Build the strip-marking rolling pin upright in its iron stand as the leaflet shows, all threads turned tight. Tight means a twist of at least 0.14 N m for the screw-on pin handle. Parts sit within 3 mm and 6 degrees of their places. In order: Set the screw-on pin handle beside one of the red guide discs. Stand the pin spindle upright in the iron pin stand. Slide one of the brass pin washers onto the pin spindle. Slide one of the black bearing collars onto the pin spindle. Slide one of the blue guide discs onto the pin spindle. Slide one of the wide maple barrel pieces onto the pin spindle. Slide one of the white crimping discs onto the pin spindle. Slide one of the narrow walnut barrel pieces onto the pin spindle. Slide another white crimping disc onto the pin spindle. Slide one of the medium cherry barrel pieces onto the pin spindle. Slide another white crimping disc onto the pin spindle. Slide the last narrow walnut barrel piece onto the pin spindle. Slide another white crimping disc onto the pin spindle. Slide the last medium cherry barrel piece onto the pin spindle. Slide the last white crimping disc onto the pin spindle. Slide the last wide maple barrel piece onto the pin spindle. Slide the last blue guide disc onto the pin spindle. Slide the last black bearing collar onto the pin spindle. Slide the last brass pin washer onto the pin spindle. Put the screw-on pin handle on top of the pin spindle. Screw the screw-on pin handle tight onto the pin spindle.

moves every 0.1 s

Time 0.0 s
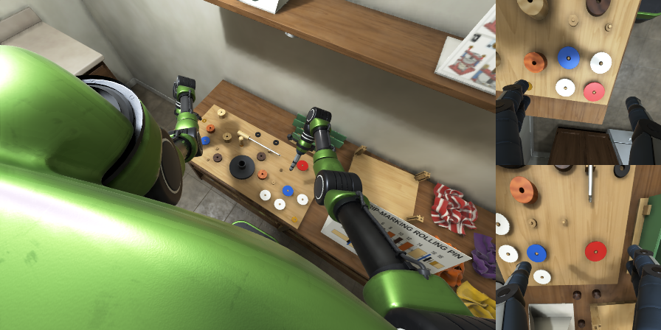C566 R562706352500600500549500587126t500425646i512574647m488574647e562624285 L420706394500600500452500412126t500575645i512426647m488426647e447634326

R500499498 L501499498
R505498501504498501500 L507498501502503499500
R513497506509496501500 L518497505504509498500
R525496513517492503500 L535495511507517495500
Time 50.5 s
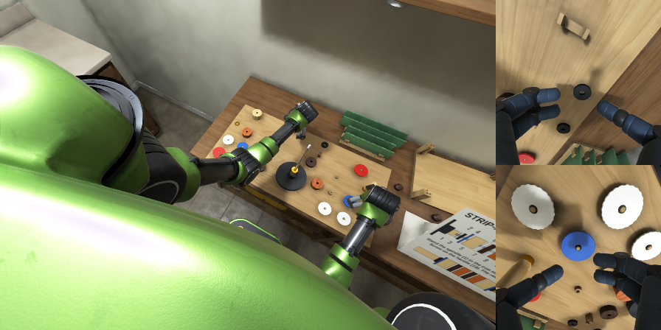C566 R618698298494599515407500464036t500473630i512526631m488526631e553653215 L565699385515599498512500599043t500531629i512470631m488471630e496637309

L519530503
L506523501
hold
hold
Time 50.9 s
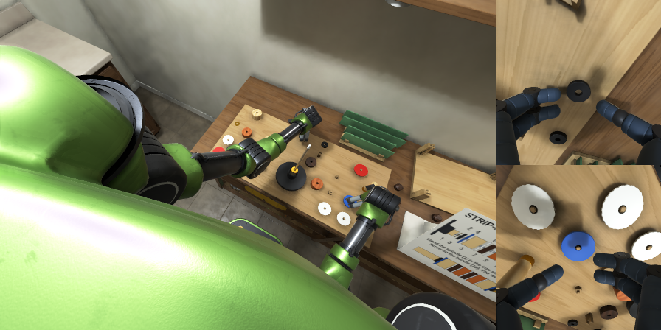C566 R618698298494599515407500464036t500473630i512526631m488526631e552653215 L572708387513599498515500599042t500530630i512471631m488471630e501631312

L498501499
hold
hold
hold
hold
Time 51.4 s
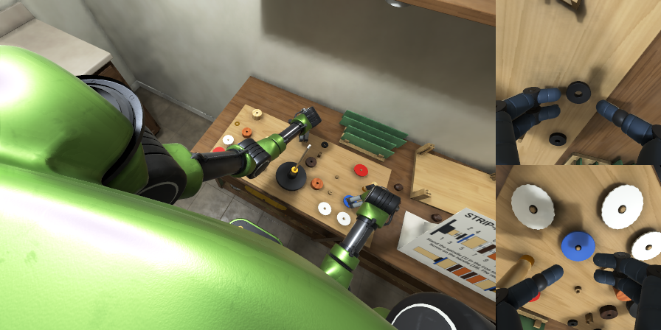C566 R618698298494599515407500464036t500473630i512526631m488526631e552653215 L572709387513599498515500599042t500530630i512471631m488471630e501632312

L498499500
hold
hold
hold
L499505499
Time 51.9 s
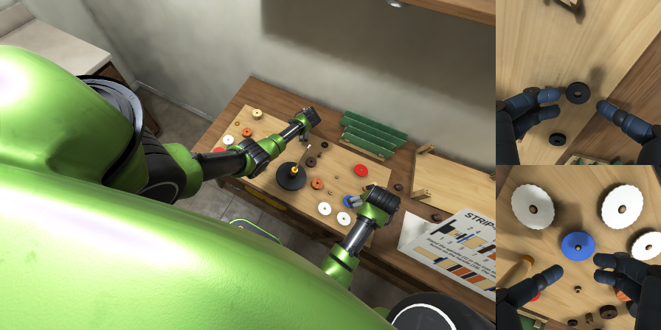C566 R618698298494599515407500464036t500473630i512526631m488526631e552653215 L572709387513599498515500599042t500530630i512471631m488471630e501632312

L499510498
L500512498
L500511499t500496500i500504500m500504500
L499507499t500495500i500505500m500505500
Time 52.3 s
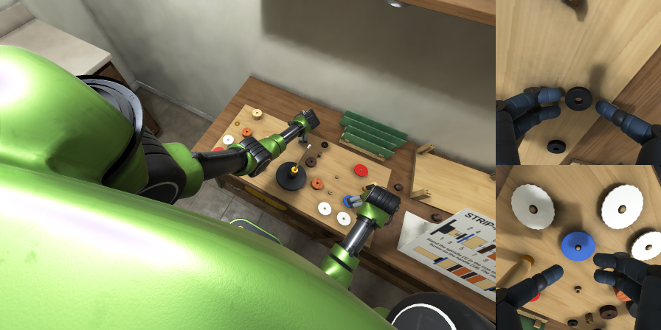C566 R618698298494599515407500464036t500473630i512526631m488526631e552653215 L572713387513599498515500599039t500529630i512473631m488473630e502631313

L499504500t500495500i500505500
Lt500495500i500505500m500505500
Lt500495500i500505500m500505500
Lt500495500i500505500m500505500
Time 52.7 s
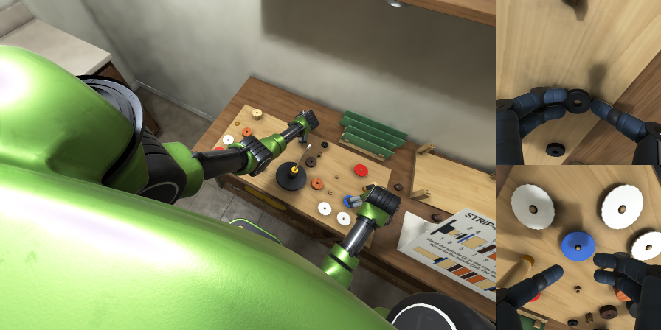C566 R618698298494599515407500464036t500473630i512526631m488526631e552653215 L572714387513599498515500599028t500523630i512478631m488478630e503630314

L499499499t500499500i500505500m500500501
Lt500498499i500501499m500501500
Lt500496498i500503498m500502499
hold
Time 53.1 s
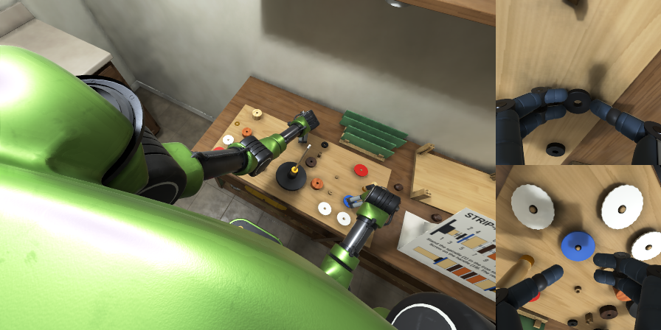C566 R618698298494599515407500464036t500473630i512526631m488526631e552653215 L572714387513599498515500599027t500522629i512479631m488478631e503630314

Lt500496498
L499498499t500496498i500504498m500503498
L499496499
L499494499t500497499m500503499
L499494499499500500500t500497499
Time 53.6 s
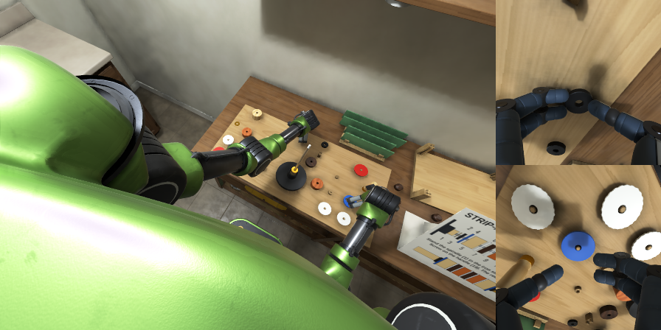C566 R618698298494599515407500464036t500473630i512526631m488526631e552653215 L572713387513599498515500599023t500520628i512480630m488479630e502630313

L499494500
Lm500503499
Lt500496499
hold
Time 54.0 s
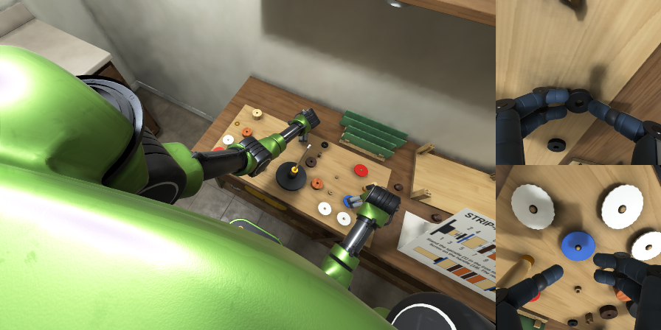C566 R618698298494599515407500464036t500473630i512526631m488526631e552653215 L572712387513599497515501599023t500520628i512480630m488480630e502630313

hold
L499487499
L495474498
L481464495500499500500t500495498i500503500
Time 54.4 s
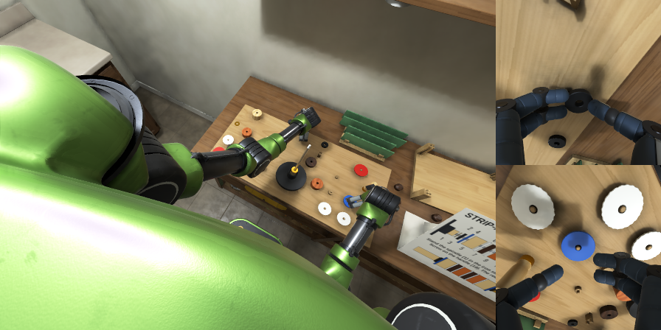C566 R618698298494599515407500464036t500473630i512526631m488526631e552653215 L572709387513599498515500599023t500520629i512480630m488480630e501632312

L464460492500498500500m500504499
L450462489500497501500t500495497i500504499
L441464487500497501500
L437467486500496501500t500495497m500505498
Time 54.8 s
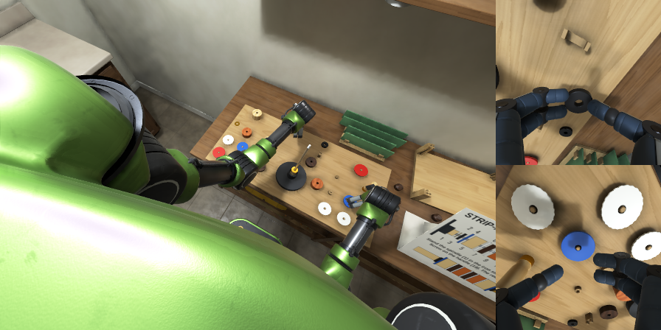C566 R618698298494599515407500464036t500473630i512526631m488526631e553653215 L559696384513599498513500599023t500520629i512480631m488479631e490641305

L436469486500496501500
L436469486500496502500
L436469486500496502500
L436469486500496502500
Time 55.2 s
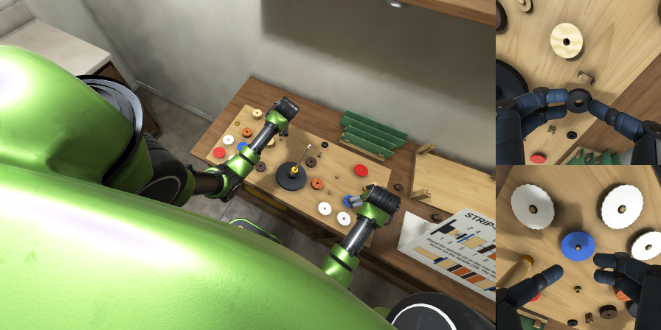C566 R618698298494599515407500464036t500473630i512526631m488526631e553653215 L539686380512599499508500600023t500520629i512480631m488479631e478648296

L436470486500496502500
L435470486500496502500
L436470486499496502500
L436470487499496502500
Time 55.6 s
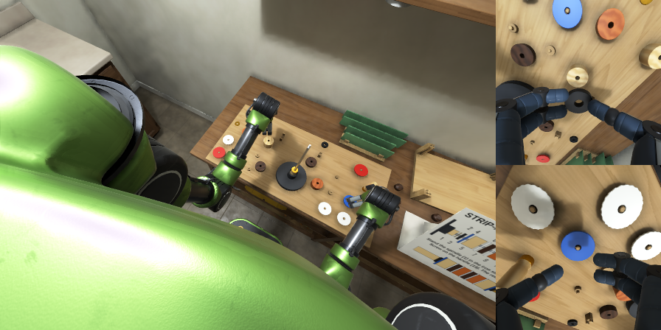C566 R618698298494599515407500464036t500473630i512526631m488526631e553653215 L519676375511599500504499600023t500520629i512480631m488479631e469651289

L439470487500496502500
L448475489500496501500
L460480491500497501500
L475488494
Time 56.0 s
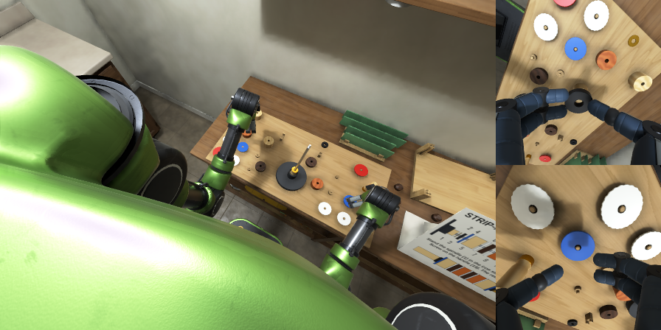C566 R619698298494599515407500464036t500473630i512526631m488526631e553653215 L501668371510599500499500600023t500520629i512480631m488479631e464652284

hold
hold
hold
hold
R499500499 L499498499
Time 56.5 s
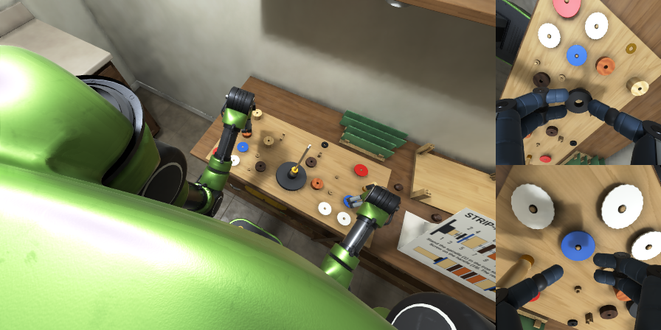C566 R618698298494599515407500464036t500473630i512526631m488526631e553653215 L498666371509600500499500600023t500520629i512480631m488479631e463652283

R499501499e500495500 L499494499e501495501
Re500490500 L499489499e500490501
Re500484499 L500483499e500483501
Re499480499 L500480499e500480500
